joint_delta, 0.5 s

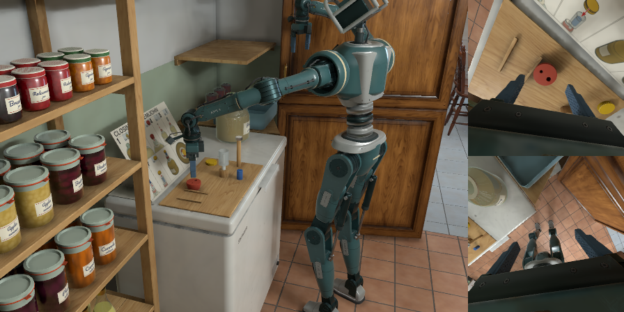R joints 124 34 -91 98 -59 103 -112, 399 -120 444, 0 0 -100, 0 -100 0, 110. L joints 70 87 -96 59 104 -67 18, 315 691 90, 0 -1 -100, 74 -67 0, 82. Torso joints 502. Base. Camera -842 1729 817, 62 -68 -40, -74 -67 0

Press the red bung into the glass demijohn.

R500499500499500500500500 L478487491483520526490500
